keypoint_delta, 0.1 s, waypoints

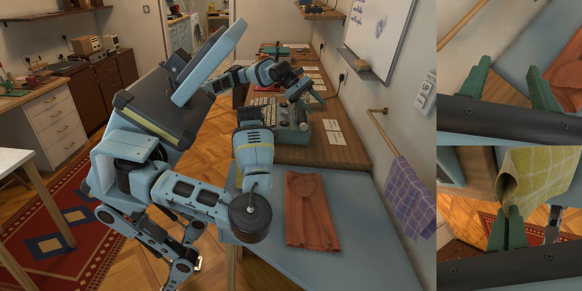R 92 521 794, 6 84 54, -8 54 -83, 2. L 369 425 913, 60 50 -62, -79 50 -35, 49. Base. Camera 1459, -2 55 84, 100 4 0

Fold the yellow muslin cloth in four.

R504524526502498502501503495 L500500499498500500499500500 B499500500
